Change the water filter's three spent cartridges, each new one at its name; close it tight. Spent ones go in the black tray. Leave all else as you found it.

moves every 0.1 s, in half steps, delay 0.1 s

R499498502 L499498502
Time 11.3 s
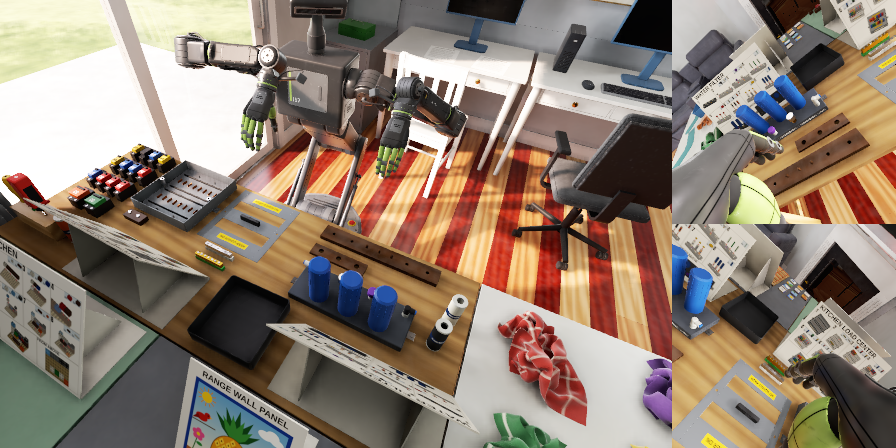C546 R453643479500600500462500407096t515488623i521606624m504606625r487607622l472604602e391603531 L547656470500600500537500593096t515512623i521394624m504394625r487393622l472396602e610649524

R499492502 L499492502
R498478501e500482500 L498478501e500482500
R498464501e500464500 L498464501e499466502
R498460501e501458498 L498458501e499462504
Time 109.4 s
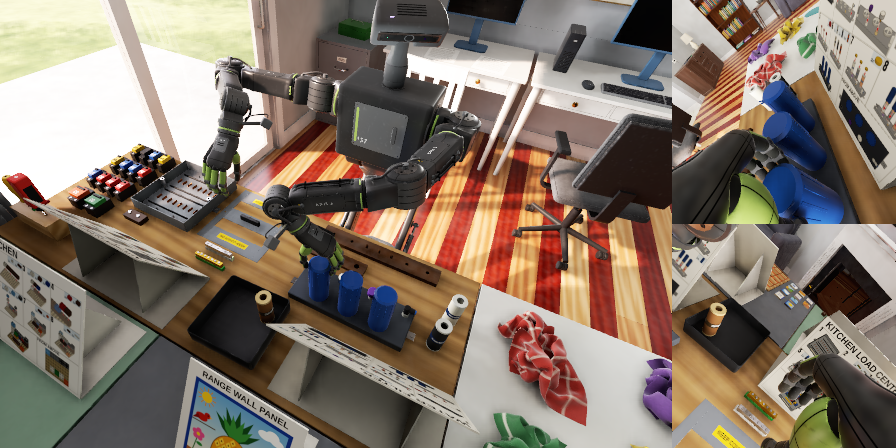C546 R434655436500600500467500406053t515514624i521581626m504581625r488581622l472583609e420618531 L497682385500600500403500525056t515489624i521418625m504418625r487420622l473417611e546620399

Lt502469494i500516498m500508499l500500499
L503498503500514500500t502472495i499516498m500510499r500502500l500501500
L504500501500560500500t501478496i499514499r500503500l500503500e523492483
L502500501499600502500t500483497i499512499m501507499r500503500
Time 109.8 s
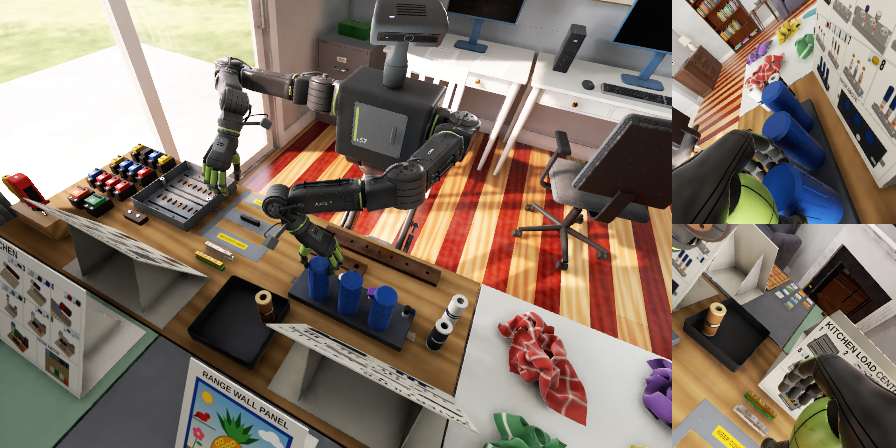C546 R433655436500600500467500406053t515514624i521581626m504581625r488581622l472583609e420618532 L497682385500600500404500529052t516486624i521419625m503418625r487422622l472420609e547620398

L501500502499614502500t499486498i500509499m501506499e551458470
L501500502500618500500t499489498i500507499m501505499
L503500503500618500500t499491499i500506500m501504500
L503500503500616500500i500505500
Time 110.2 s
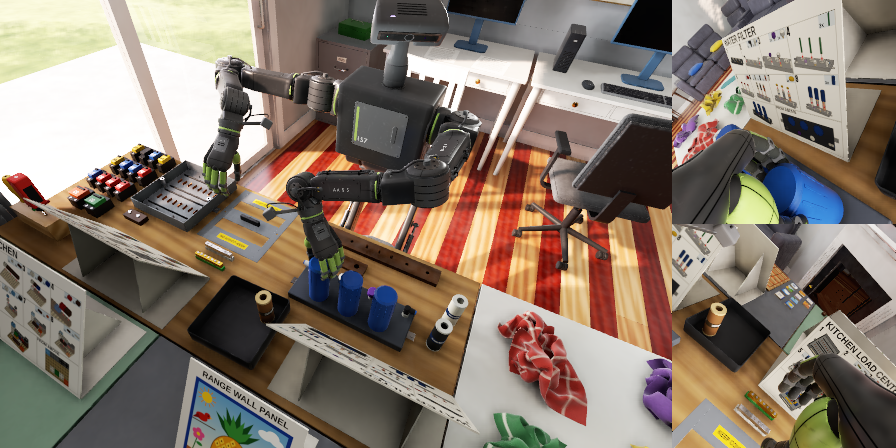C546 R434655436500600500467500406053t515514624i521581626m504581625r488581622l472583609e420618531 L497682386500600500456500590053t516487624i521420625m504419625r487425622l472423609e558613392

L503500503500616500500
L503500503500616500500e596490474
L505500503501618502500
L505500503501612502500e590496487
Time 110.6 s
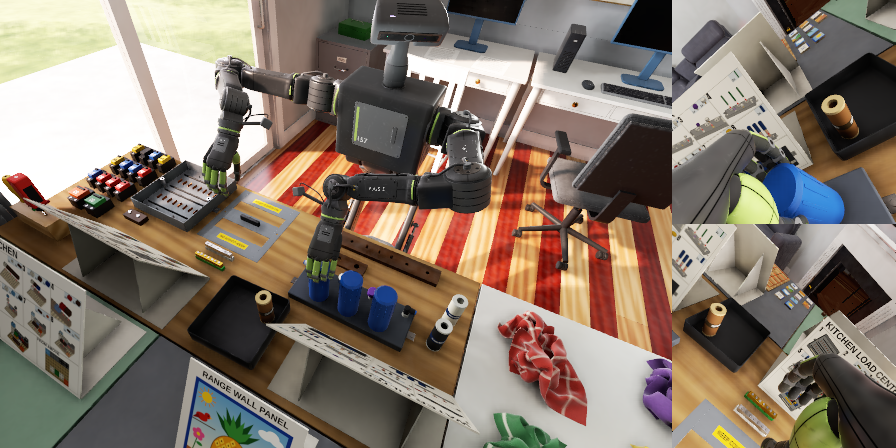C546 R434655436500600500467500406053t515514624i521581626m504581625r488581622l472583609e420618531 L497682387501600500542500591054t516488624i521419626m504419625r487425622l472423609e577609385

L506500502499592502500
L504500501500576500500
L504500501502570501500
L504500499502564501500
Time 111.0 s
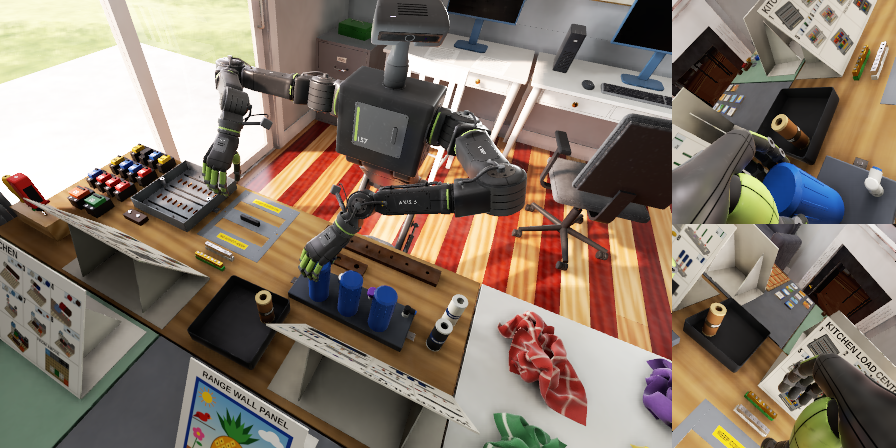C546 R434655436500600500467500406053t515514624i521581626m504581625r488581622l472583609e420618532 L498682387501600499592500540054t516487624i521419626m504418626r487425622l472423609e592608384

L504500499502558501500
L504500499500558500500
L504500499500558500500e504566493
L504500499500564500500
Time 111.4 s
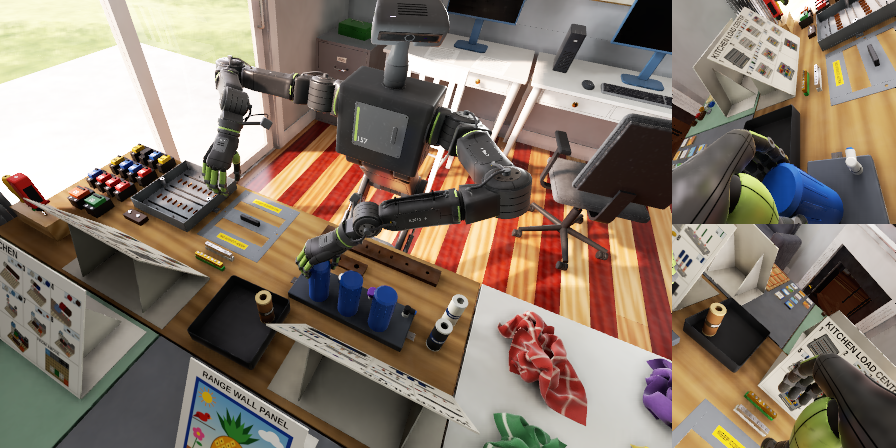C546 R434655436500600500467500406053t515514624i521581626m504581625r488581622l472583609e420618532 L498682387500600500599500489054t515487624i521419626m504418626r487425622l472423609e595615383

L505500497500574500500
L504500499500578500500
L504502499500590500500
L505502497498608499500e405524514
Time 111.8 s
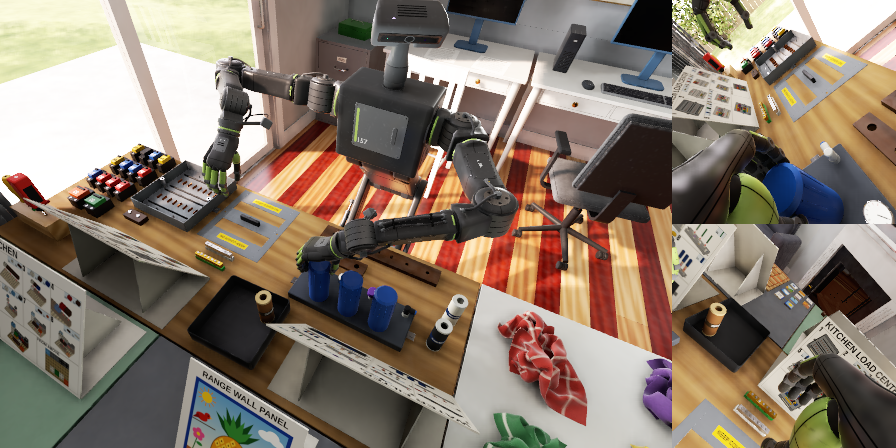C546 R433655436500600500467500406053t515514624i521581626m504581625r488581622l472583609e420619532 L498682387500600501584500446054t516487624i521419626m504418626r487425622l472423609e591625383

L503502497498618499500
L502502499498618499500
L502502499498618499500e369494550
L502502499498618499500
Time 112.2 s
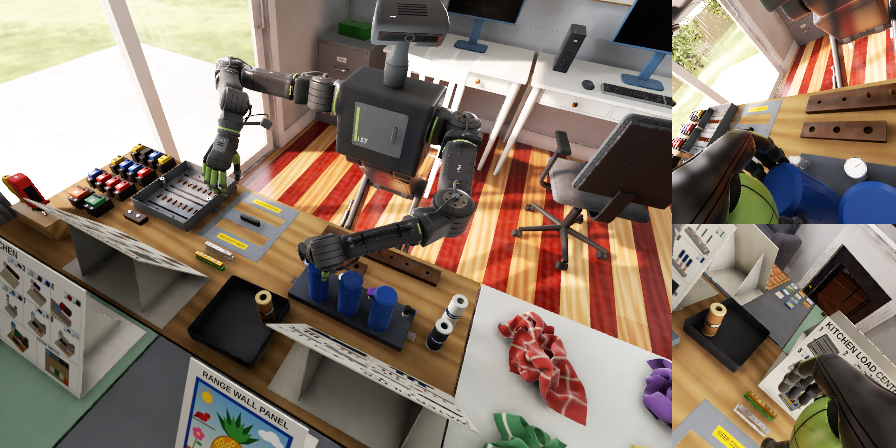C546 R433655436500600500467500406053t515514624i521581626m504581625r488581622l472583609e420618532 L498683386499600500515501401054t516487624i521419626m504418626r487425622l472423609e568629387

L502500501499584498500
L501498502497536497500
hold
L504500501t496490499m500503499
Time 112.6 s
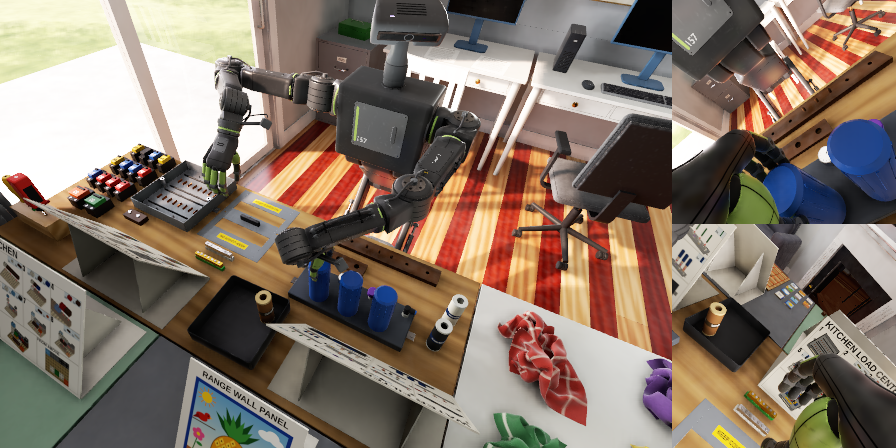C546 R433656436500600500467500406053t515514624i521581626m504581625r488581622l472583609e420618532 L498683386500600501457501410054t517488624i521420626m504419626r487425622l472423609e551627396

Lt497491499
L502500501498498499500t499496500i500502500m500501500
L502500501496496499500t501500500i500499500m500499500
L504500501496496499500t501503500i500497500m500497500r500497500l500497500
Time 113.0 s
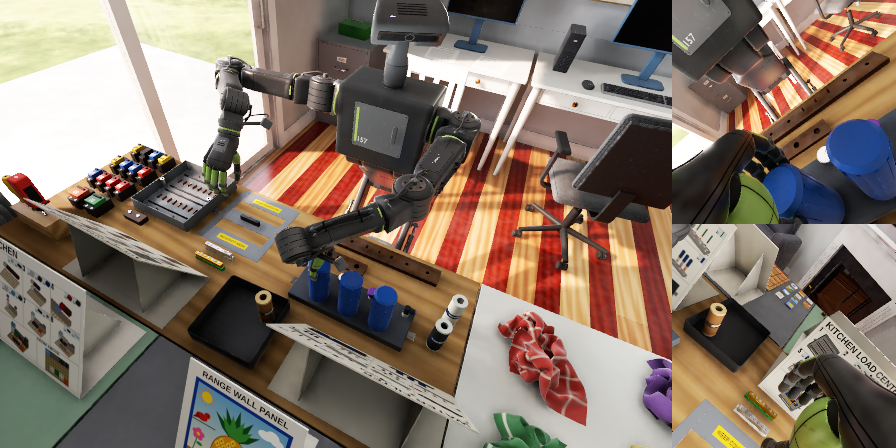C546 R434655436500600500467500406053t515514624i521581626m504581625r488581622l472583609e420618532 L498683386500600501457500410054t516488624i522420626m504419625r487425622l472423609e551627396

L504500499498494499500t501504500i500495500m500495500r500495500l500495500
L504500499500462500500t500506500i500494500m500494500r500488500l501490500e532500481
L504498501498416499500t499504500m500496500
L506498502498390501500t499502500r500493500
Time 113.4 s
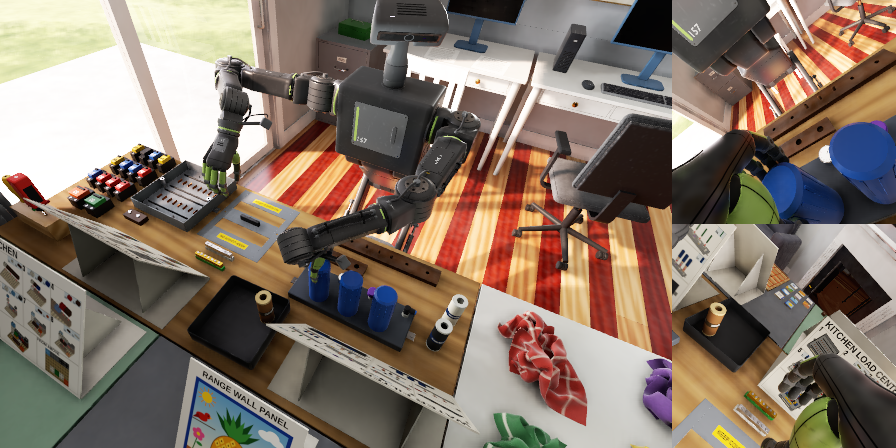C546 R433656436500600500467500406053t515514624i521581626m504581625r488581622l472583609e420618532 L498683386500600499469499405063t517493624i522415626m504414625r487419622l472417609e554627394

L506496502499382502500t499499500l501500501e628500453
L503496503501382502500t499499500i499500500
L501494502501386502500l500499500
L499494504501396504500l499498499e592472487
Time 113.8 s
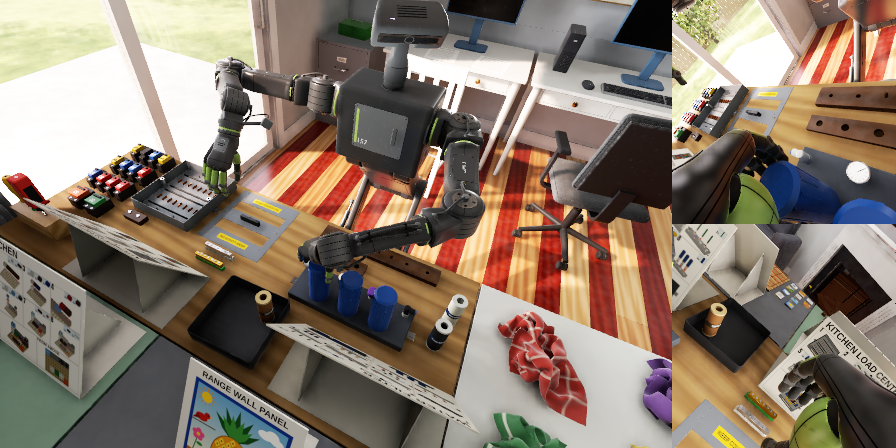C546 R434655436500600500467500406053t515514624i521581626m504581625r488581622l472583609e420619531 L499683386502600498551498414067t516494624i521412626m504412625r487413622l473413610e579628384

L499496504499412504500
L499496502499422504500e542448499
L500496500499428502500
L500496500499434502500
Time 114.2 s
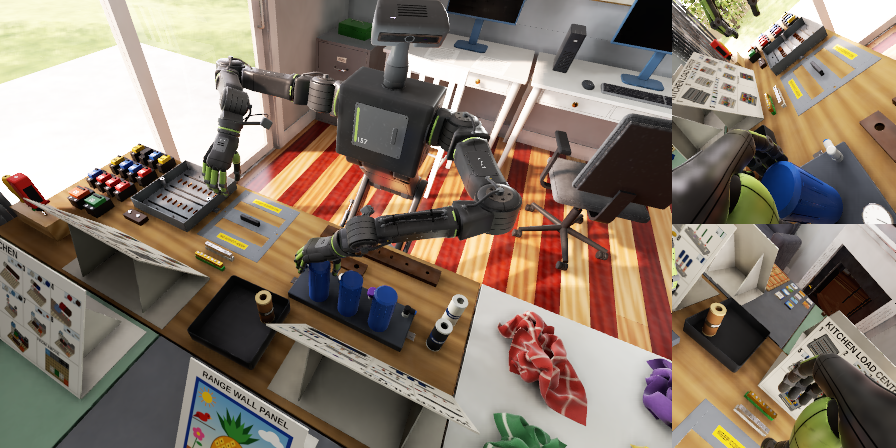C546 R434655436500600500467500406053t515514624i521581626m504581625r488581622l472583609e420618532 L498683387501600499594498467066t515494624i521413626m504412625r487412622l473414610e594619383

L501498502501438502500
L501496504501440502500e499488502
L501498502500434500500e497528497
L501500498500426500500
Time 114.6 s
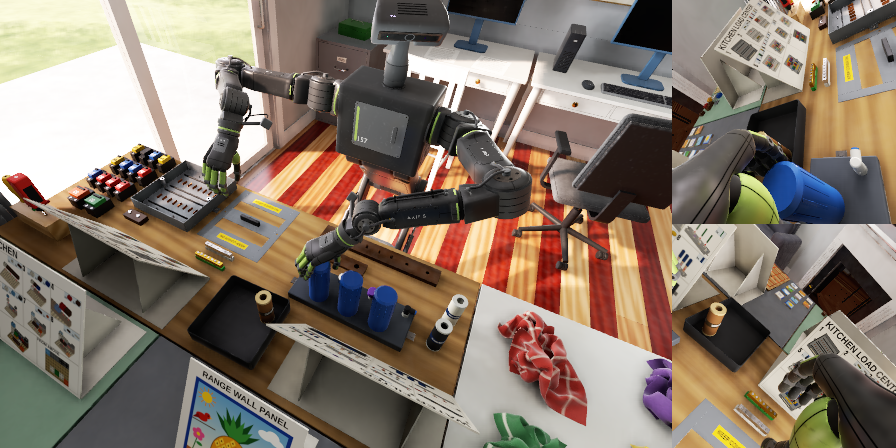C546 R433655436500600500467500406053t515514624i521581626m504581625r488581622l472583609e420618532 L498683387501600499599499514066t515494624i521413626m504412625r487412622l473414610e595611383

L499496498499420502500
L498498499498408501500
L498498499498392501500e419508508
L500498500499384502500
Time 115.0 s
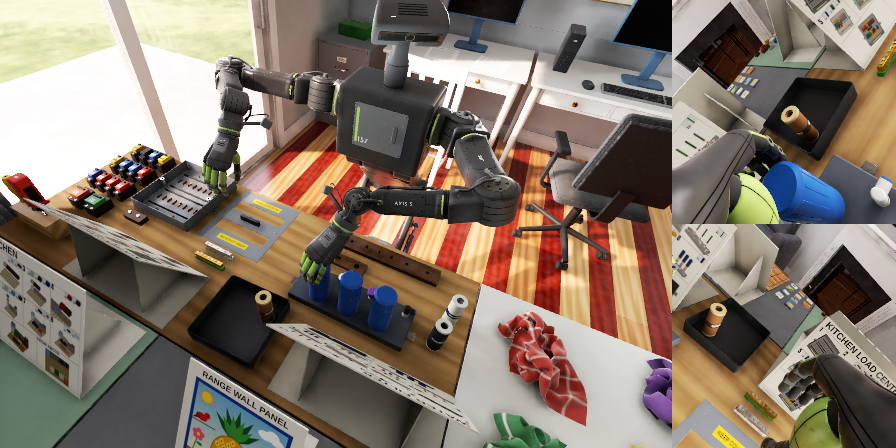C546 R434655436500600500467500406053t515514624i521581626m504581625r488581622l472583609e420618532 L498683386501600500573500568066t515494624i521413626m504412625r487412622l473414610e588616383

L501498498500382500500e399510523
L503500497501382498500
L502498499501382498500e406518535
L504498501501384498500e408496542
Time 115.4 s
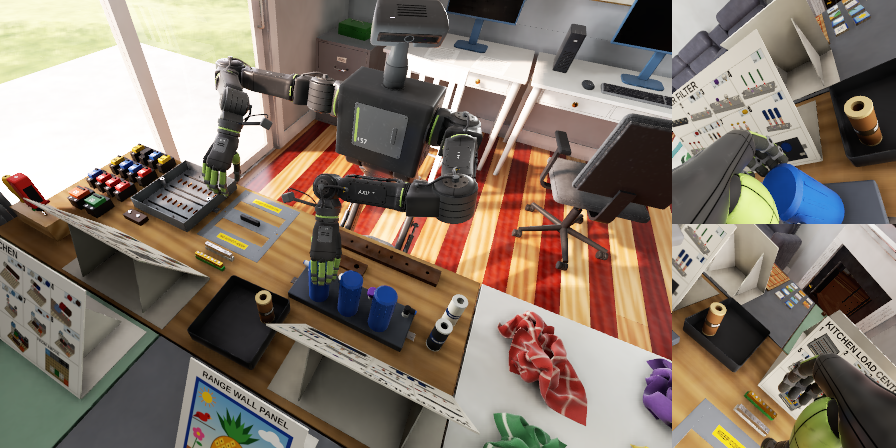C546 R433656436500600500467500406053t515514624i521581626m504581625r488581622l472583609e420618532 L497683386499600499494500600066t515494624i521413626m504412625r487412622l473414610e568619387

L504496499500382500500e418498543
L504496499500382500500
Re500502500 L506500502500386500500e440516540
L504498501500420500500
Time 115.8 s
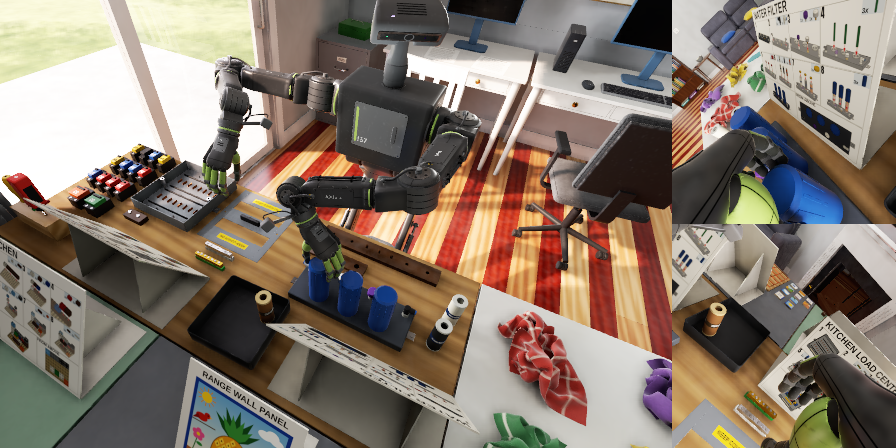C546 R433655436500600500467500406053t515514624i521581626m504581625r488581622l472583609e420618531 L497683385500600499418500558066t515494624i521413626m504412625r487412622l473414610e551621395

L502494501500466500500e481494516
L504498501
hold
Lt500497500i500502500m500502500r500502500l499497499
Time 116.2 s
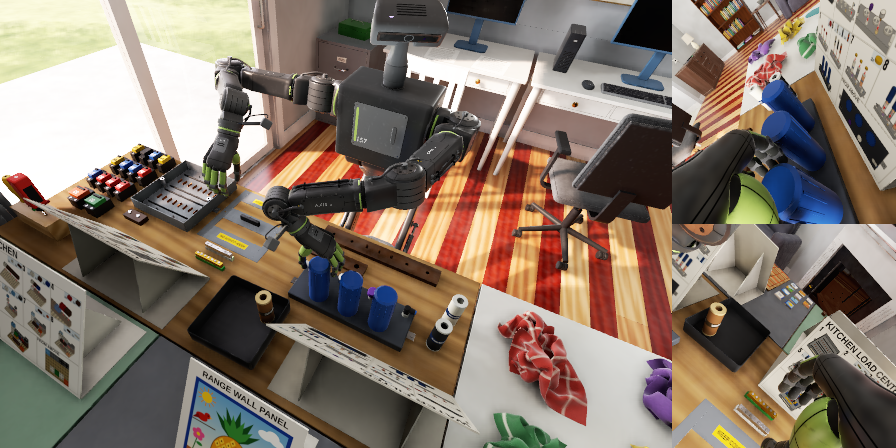C546 R434655436500600500467500406053t515514624i521581626m504581625r488581622l472583609e420618531 L497683385501600499403501525066t515494624i521413626m504412625r487412622l473414610e546621399

Lt500494500i500504500m500505500r500505500l499500499
Li500504500l499500499
Lt500495500i500504500m500505500r500505500l499499499
Lt500496500i500504500m500505500r500505500l499497498
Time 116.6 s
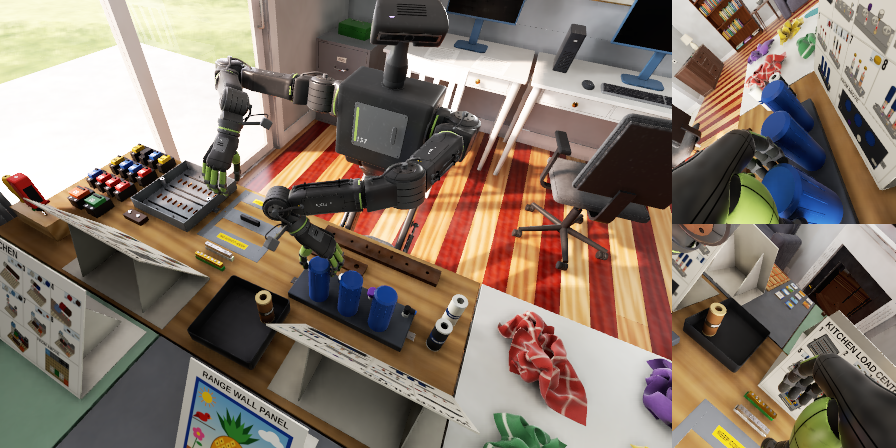C546 R433655436500600500467500406053t515514624i521581626m504581625r488581622l472583609e420618531 L497683385501600499403501525058t515489624i521416626m504417625r487417622l473417611e546621399

Lt500501500i500505500m500505500r500505500l499497498
Lt500501500i500505500m500500499r500505500l499492498
Lt500491499m500502499
Lt501474496i500510499m500506499l500494498
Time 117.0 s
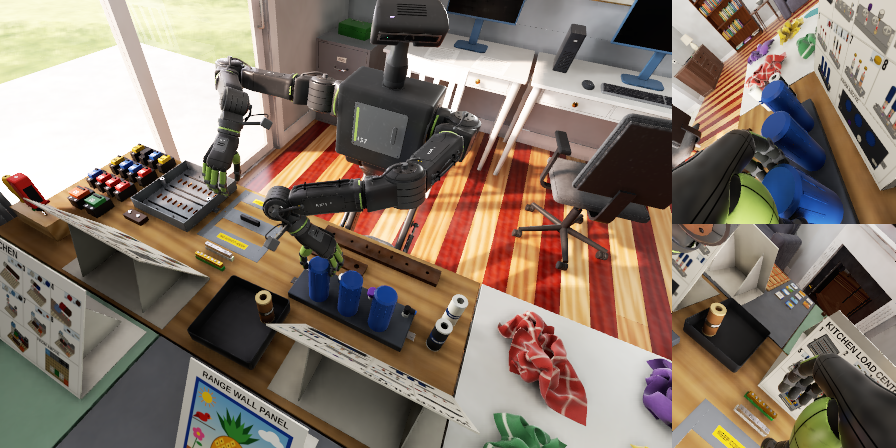C546 R434655436500600500467500406053t515514624i521581626m504581625r488581622l472583609e420618531 L498683385501600499403501525056t515490624i521420626m504419625r487423622l473414610e546621399

Lt503461491i500517497m500510499l500499500
Lt503461490i500519496m500512498l500501500
L506498502500532500500t503462489i499522496m501514497r500502500l500502501e513504489
L506498502501578502500m501515497
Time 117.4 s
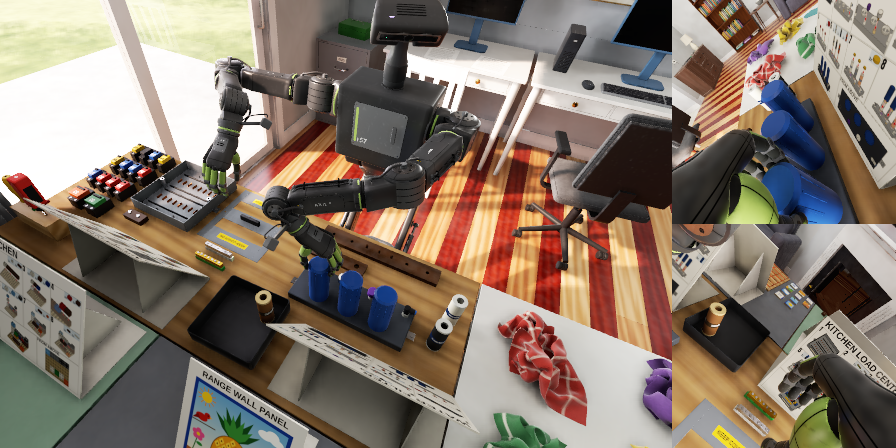C546 R433655436500600500467500406053t515514624i521581626m504581625r488581622l472583609e420618532 L497683385501600499404501528051t516485624i521420626m504418625r487424622l472411609e546621399

L504498501501604502500e545464470
L503498503500610500500t501462489l500499500
L503498503498610499500
L504498501498610499500
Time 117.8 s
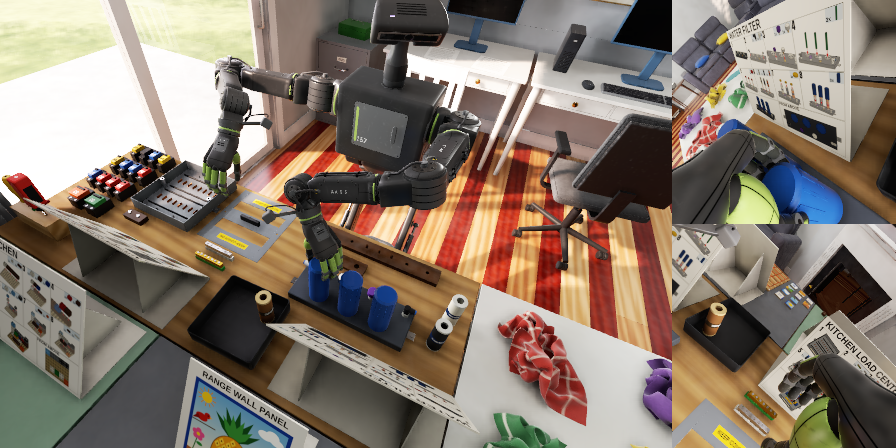C546 R434655436500600500467500406053t515514624i521581626m504581625r488581622l472583609e420618532 L497683386500600500459500591051t518485625i521420626m504419625r487425622l472412610e559614391

L506498502500610500500
L506498502500612500500
L506498502500612500500t499462488e593488475
L506498502500610500500
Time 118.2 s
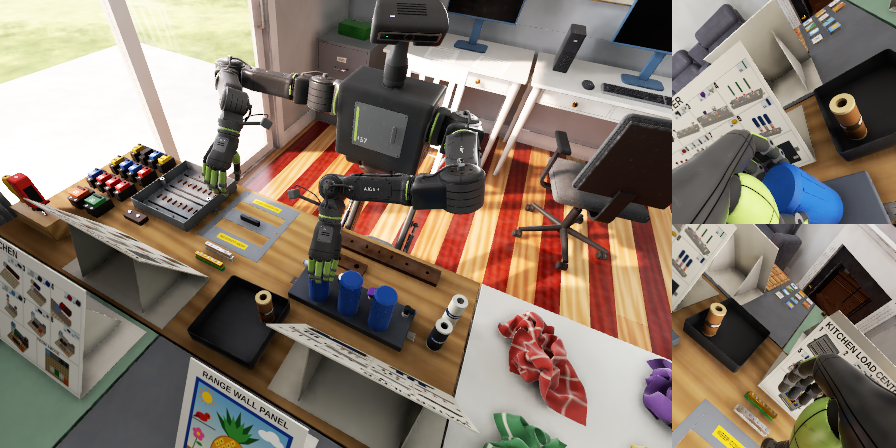C546 R434655436500600500467500406053t515514624i521581626m504581625r488581622l472583609e420618531 L497683387500600500530499595051t518485625i521420626m504419625r487425622l472412610e572611386

L506498500499604502500e584494487
L506498500499596502500i500523495r500506499
L506498500499588502500
L506498500499574502500e529488501
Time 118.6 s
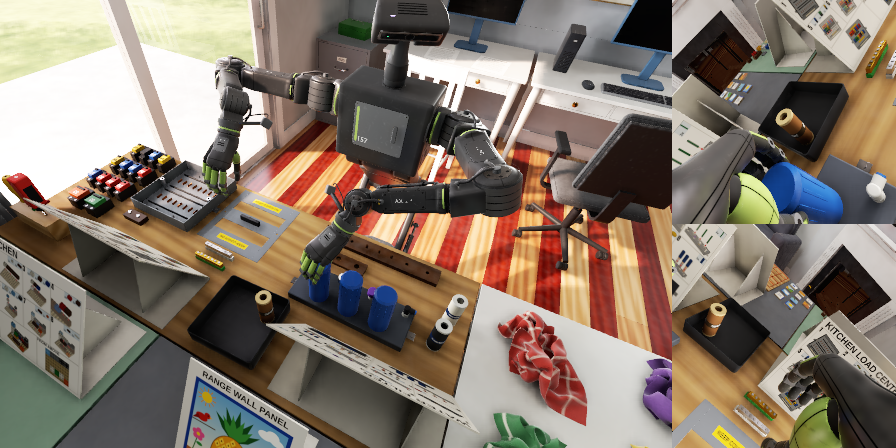C546 R434655436500600500467500406053t515514624i521581626m504581625r488581622l472583609e420618532 L498683387501600500587499549051t517485624i521420626m504419625r487426622l472412610e590609384

L506498500499562502500t499462489r501502499
L505498497500556500500
L505498497500556500500
L505498497499560502500i499522496r500505499e508566492
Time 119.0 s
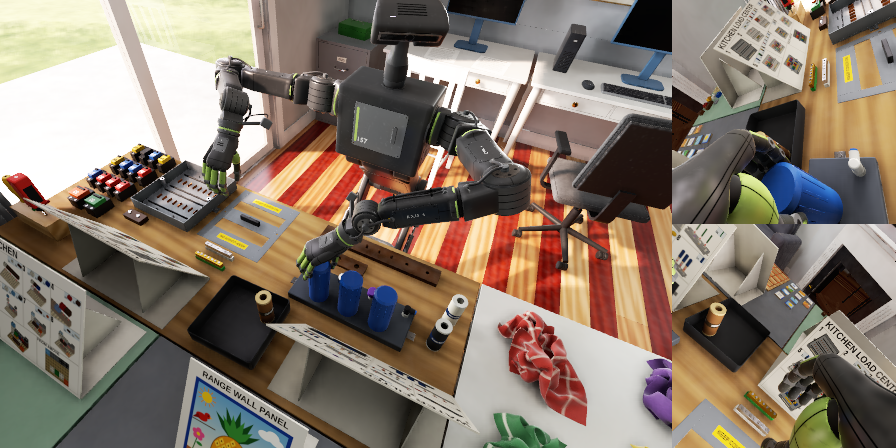C546 R433655436500600500467500406053t515514624i521581626m504581625r488581622l472583609e420618532 L498683387501600500600499504051t516485625i522420625m504419625r488426621l472412610e594608384

L505498497499562502500e506592491
L505498497500564500500e490590497
L505498497500576500500e466582503
L505498497500592500500
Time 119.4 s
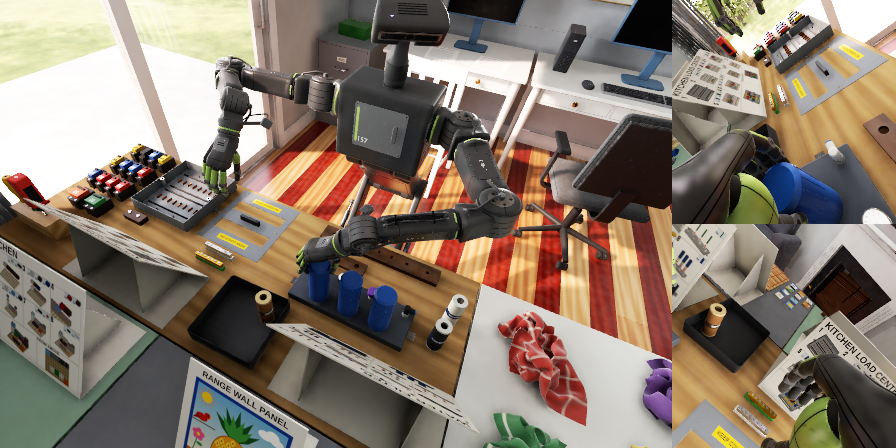C546 R434655436500600500467500406053t515514624i521581626m504581625r488581622l472583609e420618532 L498683387501600500590499457051t516485625i522420626m504419626r487426621l472412610e594624382

L505498497502586501500
L502498499502564501500
L502498499499550502500
L504498499499546502500
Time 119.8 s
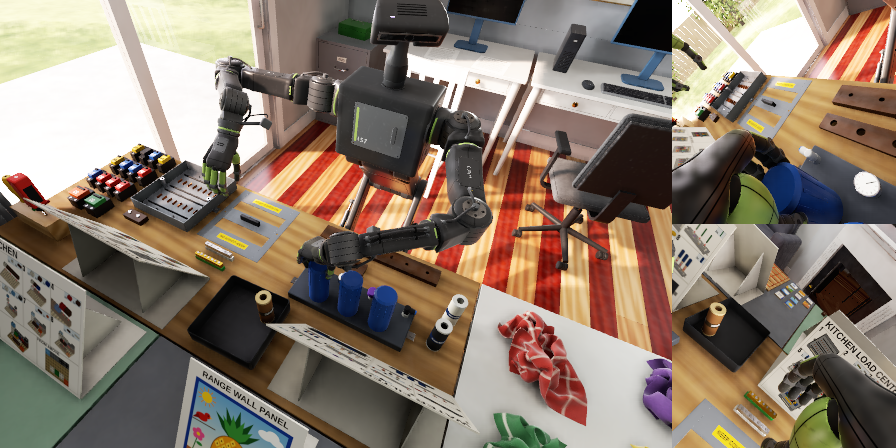C546 R433655436500600500467500406053t515514624i521581626m504581625r488581622l472583609e420618532 L499683386500600500554500416051t517485625i521420626m504419626r487427621l472412610e582633384

L504498501498546499500t498462488r501503500
L504498501498546499500e445488512
L504498501500546500500
L504498501500546500500t496462488r501500500e446488517
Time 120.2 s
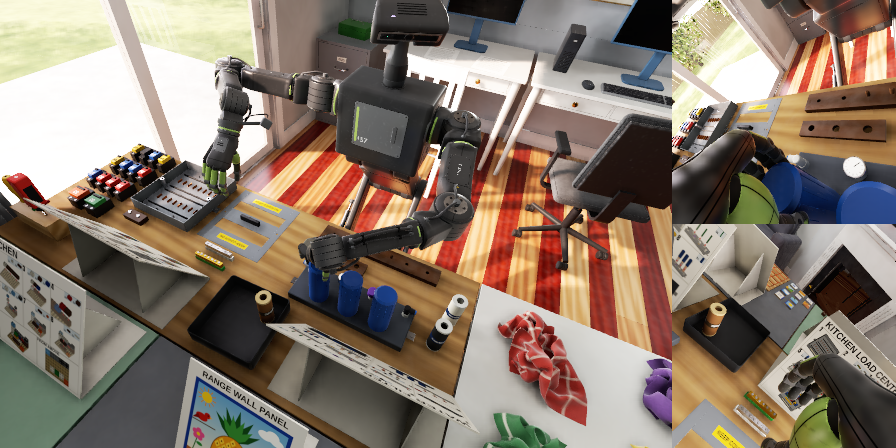C546 R433655436500600500467500406053t515514624i521581626m504581625r488581622l472583609e420618532 L499683386500600500523500403051t518485624i521420626m504419626r487427622l472412610e572632386

L504498501500540500500
L506498502500530500500t491462488i501524495r500498500
L504498501500490500500t487463488r500500499
L504498501t485463488r500502499
